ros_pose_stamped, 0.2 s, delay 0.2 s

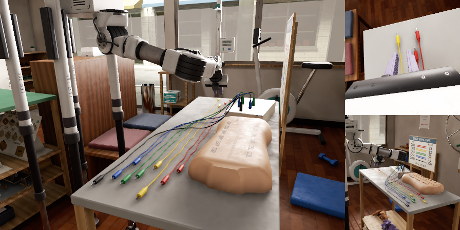R 570 445 847, -2 67 -74, 100 3 1, 22. Base. Camera 847 -860 1130, -37 88 -30, 92 38 -3
pose: {position: {x: 0.5703, y: 0.4452, z: 0.8465}, orientation: {x: -0.649, y: -0.671, z: -0.252, w: 0.256}}
gripper: {position: 0.0217}
base: {forward: 0.0000, left: 0.0000, turn_left: 0.000}

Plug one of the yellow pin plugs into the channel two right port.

pose: {position: {x: 0.5559, y: 0.4576, z: 0.8281}, orientation: {x: -0.644, y: -0.653, z: -0.275, w: 0.290}}
base: {forward: -0.0002, left: -0.0001, turn_left: 0.000}
